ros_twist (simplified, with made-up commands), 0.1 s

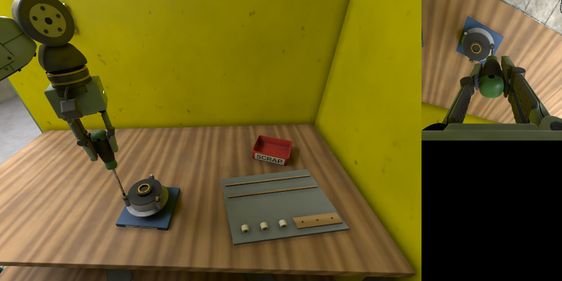R 613 198 249, 0 1 -100, -64 77 0, 31. Base. Camera 359 -165 511, 75 30 -58, 33 -94 -6

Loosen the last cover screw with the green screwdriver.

twist: {linear: {x: -0.005, y: 0.005, z: 0.000}, angular: {x: -0.03, y: -0.01, z: 2.20}}
gripper: {position: 0.022}
cmd_vel: {linear: {x: 0.000, y: 0.000}, angular: {z: 0.00}}
